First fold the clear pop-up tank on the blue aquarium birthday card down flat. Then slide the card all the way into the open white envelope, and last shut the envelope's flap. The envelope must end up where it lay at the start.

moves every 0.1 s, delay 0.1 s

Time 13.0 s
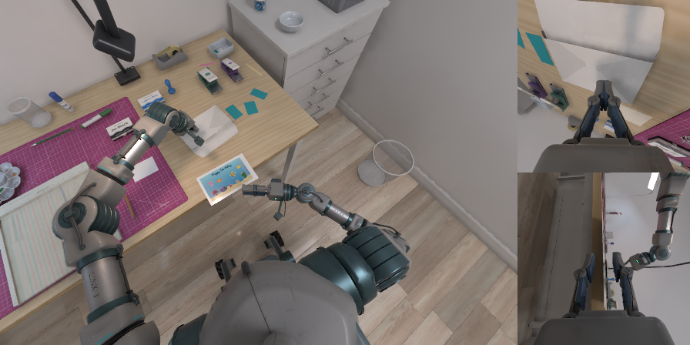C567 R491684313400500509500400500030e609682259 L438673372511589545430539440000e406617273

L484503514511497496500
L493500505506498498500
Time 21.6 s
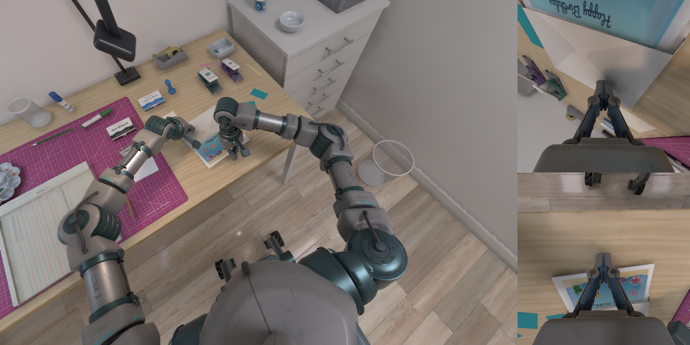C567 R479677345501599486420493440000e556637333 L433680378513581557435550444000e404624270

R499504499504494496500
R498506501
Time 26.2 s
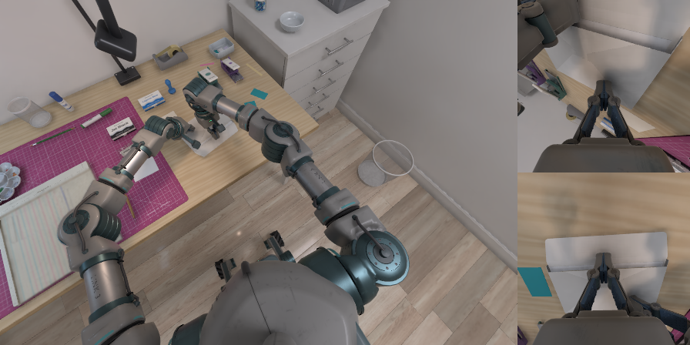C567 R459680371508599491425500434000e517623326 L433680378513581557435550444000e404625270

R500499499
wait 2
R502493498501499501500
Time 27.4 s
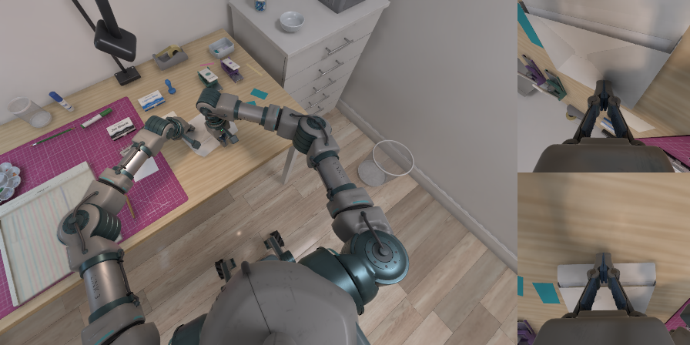C567 R468679360504600496427500432000e541627333 L433680378513581557434550444000e404625270

R501503499
R500503499
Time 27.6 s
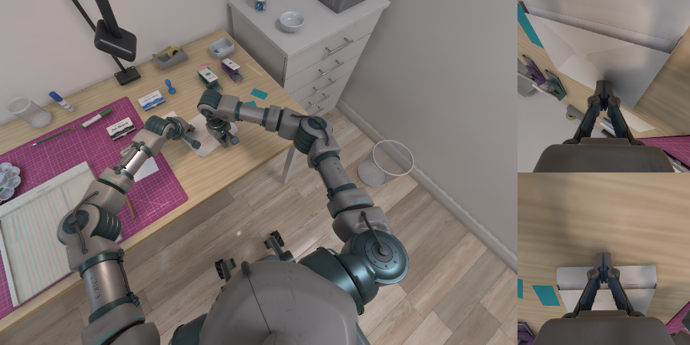C567 R469679360504600497427500432000e542628334 L433680378513581557435550444000e404625270

R498501501
R496499504
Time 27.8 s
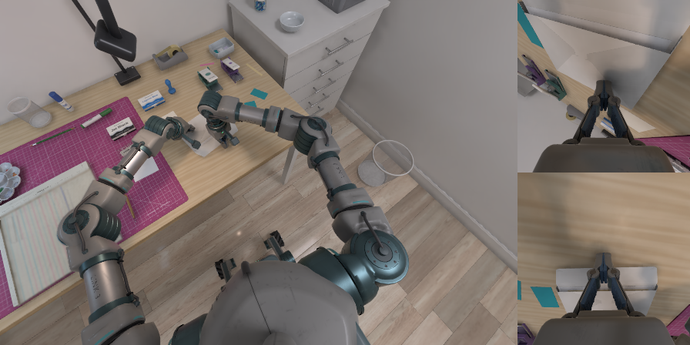C567 R469680360504600496427500432000e542628333 L433680378513581557435550444000e404625270

R497498503
R499498501
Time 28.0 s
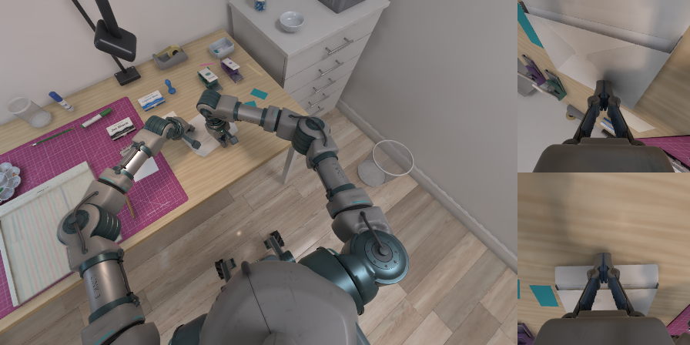C567 R468680362504600496427500432000e541628333 L433680378513581557435550444000e404625270

R499496500
R499493500
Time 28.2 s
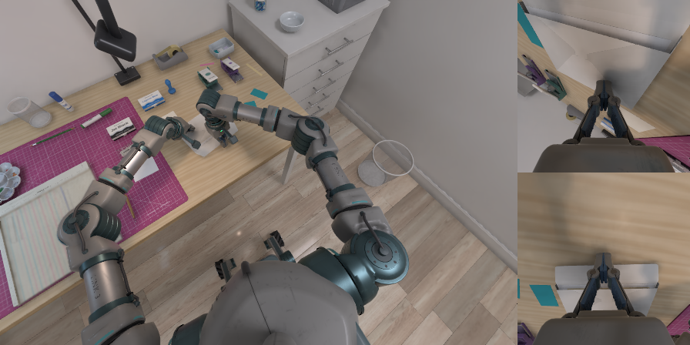C567 R468680362504600496427500432000e540628333 L433680378513581557435550444000e404625270

R498491501501500501500
R498490501501500502500
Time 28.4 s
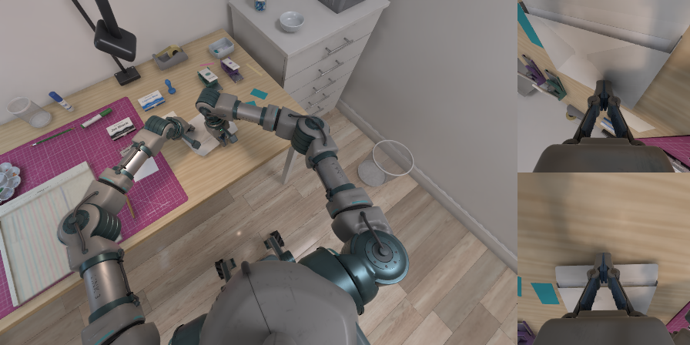C567 R467679362504600496427500432000e540627333 L433680378513581557435550444000e404625270

R497489502502500503500
R496489503503500503500
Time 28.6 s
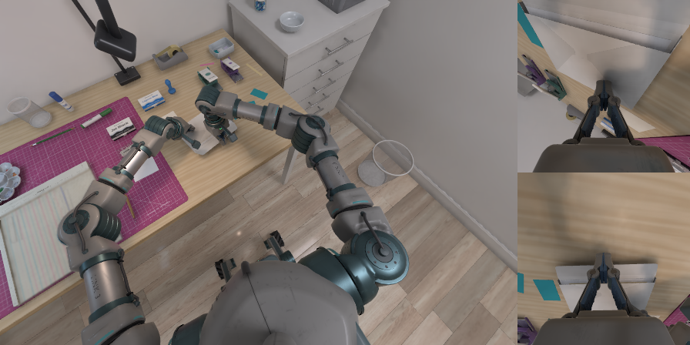C567 R467677362502600497427500432000e540627333 L433680378513581557435550444000e404625270

R495489504504500503500
R494491505504500503500
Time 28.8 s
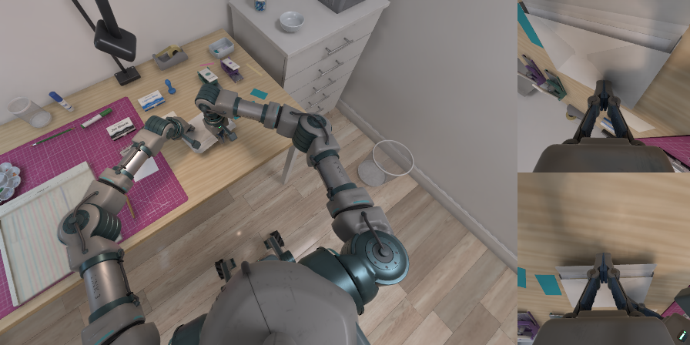C567 R466675363500600500427500432000e541626334 L433680378513581557435550444000e404625270

R492494509503500504500
R488497512503500504500
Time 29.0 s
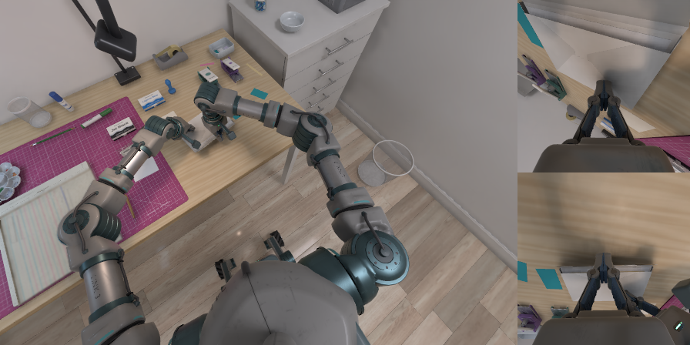C567 R465673364499600502427501432000e541625334 L433680378513581557435550444000e404625270

R486500514503500502500
R486503514502500501500
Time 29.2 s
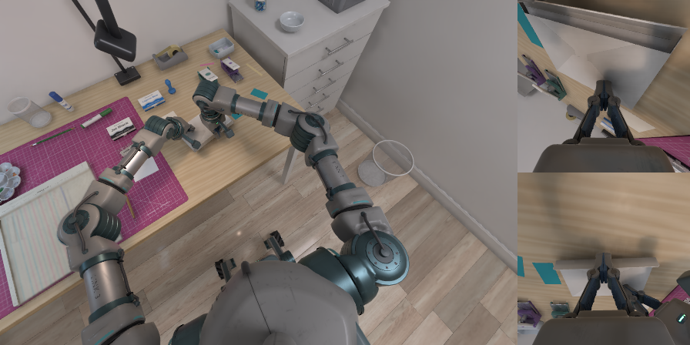C567 R462673368495600505427500432000e539624333 L433680378513581557435550444000e404625270

R486505514
R487507513500500500500
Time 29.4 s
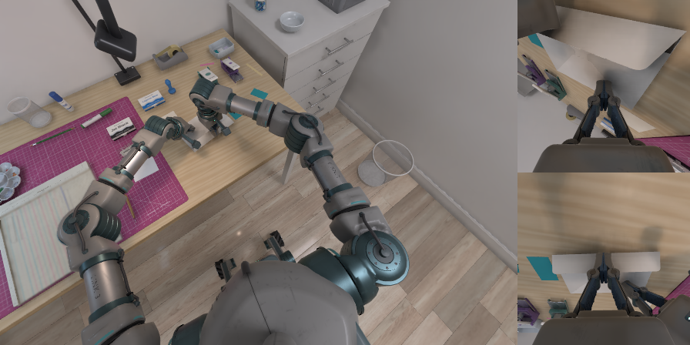C567 R459674371495600505427500432000e535624332 L433680378513581557435550444000e404625270

R489508511499500498500
R492507508498500497500
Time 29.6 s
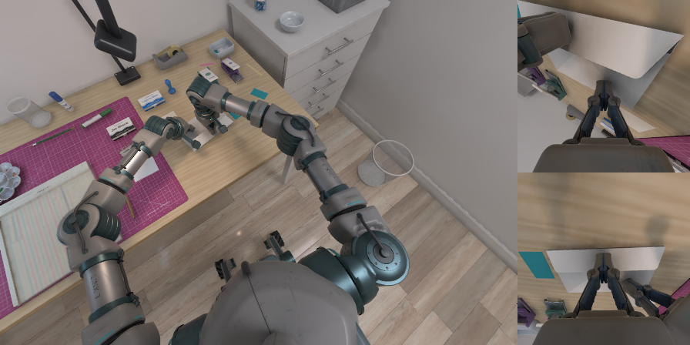C567 R456676374495600505427500432000e529624331 L433680378513581557435550444000e404625270

R495506505498500497500
R499504501498500497500
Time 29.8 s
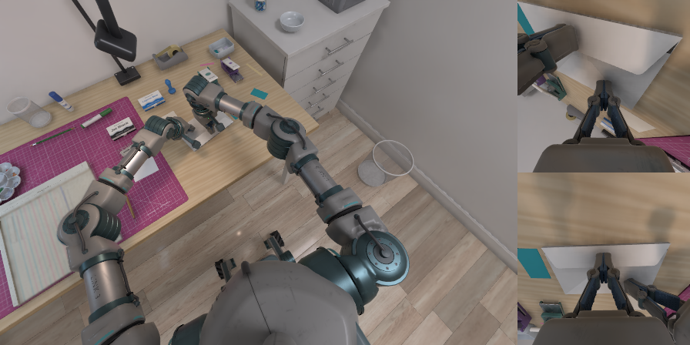C567 R454678376498600502427500432000e522623328 L433680378513581557435550444000e404625270

R501502499
hold
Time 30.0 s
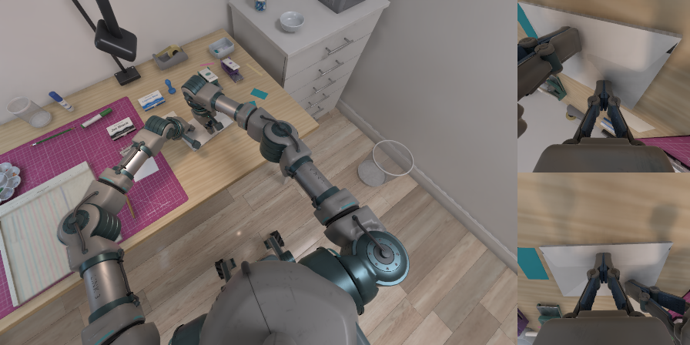C567 R454679376500600500427500432000e517622325 L433680378513581557435550444000e404625270

R502500498500500500500
hold
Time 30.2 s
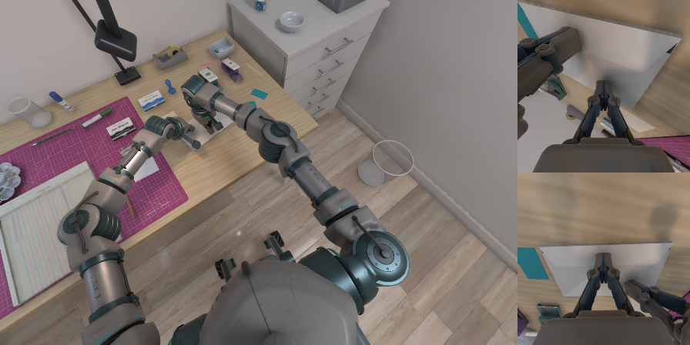C567 R454679377500600500427500432000e516622325 L433680378513581557435550444000e404625270

hold
R501493498 L501494498
